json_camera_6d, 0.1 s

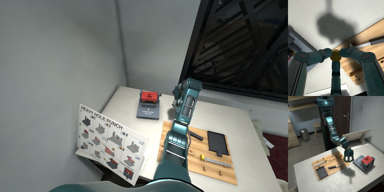R 222 56 750, 5 66 75, 18 73 -66, 18, tips 0 -18 152, 15 9 152, -15 9 152. Base. Head 34 46. Camera 742, 0 -70 -71
{"arm": {"position": [0.222, 0.056, 0.750], "rotation": [0.982, -0.168, 0.087, 0.183, 0.730, -0.659], "gripper": 0.018, "thumb": [0.000, -0.018, 0.152], "index": [0.015, 0.009, 0.152], "middle": [-0.015, 0.009, 0.152]}, "base": [0.000, 0.000, 0.000], "head": [0.596, 0.794]}

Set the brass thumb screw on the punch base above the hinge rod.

{"arm": {"position": [0.201, 0.013, 0.780], "rotation": [0.979, -0.186, 0.078, 0.192, 0.733, -0.653], "gripper": 0.004, "thumb": [0.000, -0.009, 0.148], "index": [0.002, 0.002, 0.145], "middle": [-0.003, 0.002, 0.145]}, "base": [0.000, 0.000, 0.000], "head": [0.596, 0.794]}
